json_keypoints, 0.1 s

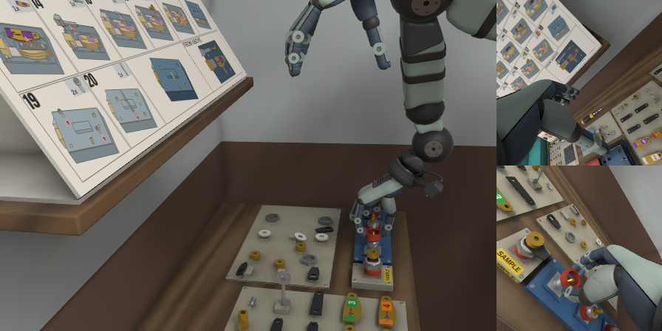R 393 -273 861, 0 0 -100, 99 -15 0, 24, tips 13 21 104, 20 59 106, 6 58 105, -9 36 47. L 487 21 1233, 0 0 -100, -100 0 0, 81, tips 13 10 103, 18 -89 104, 3 -89 105, -11 -90 102. Base. Camera 537 585 1320, 10 -93 -34, -99 -9 -6
{"right": {"points": [392.6, -272.8, 980.8, 371.1, -269.5, 860.7, 415.0, -276.1, 860.9], "thumb": [12.8, 21.1, 104.2], "index": [20.3, 58.6, 105.5], "middle": [5.6, 57.7, 105.4], "ring": [-8.9, 35.7, 47.0]}, "left": {"points": [487.4, 21.3, 1353.1, 436.9, 21.5, 1233.2, 537.5, 21.4, 1233.0], "thumb": [12.6, 10.3, 103.3], "index": [17.7, -89.0, 104.3], "middle": [3.3, -89.5, 105.3], "ring": [-10.6, -90.1, 102.1]}, "base": [0.0, 0.0, 0.000]}

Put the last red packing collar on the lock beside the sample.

{"right": {"points": [390.0, -273.7, 977.4, 377.8, -271.9, 857.2, 406.6, -276.2, 857.7], "thumb": [13.7, 30.0, 102.2], "index": [19.8, 52.9, 104.4], "middle": [5.5, 53.5, 104.2], "ring": [-8.8, 35.6, 47.2]}, "left": {"points": [487.3, 21.1, 1353.1, 436.7, 21.4, 1233.3, 537.3, 21.4, 1233.0]}, "base": [0.2, -0.2, 0.000]}
